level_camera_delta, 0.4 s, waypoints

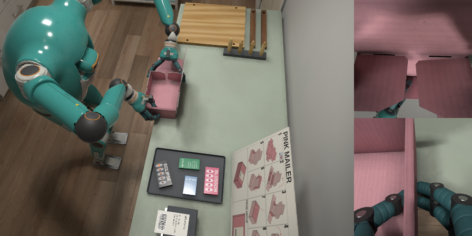R -129 1067 658, 56 83 -2, -10 4 -99, 5, tips 0 -11 144, 12 11 146, -12 11 146. L -86 1061 854, -14 59 -80, 98 0 -18, 126, tips 0 86 138, 12 -83 141, -12 -87 138. Base. Camera 1095, -3 86 51, 100 3 0

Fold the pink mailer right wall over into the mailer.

R501496512500500500509t500495500i500505500m500505500 L500500499500500500500t500497501i500503502m500501501 B500500500
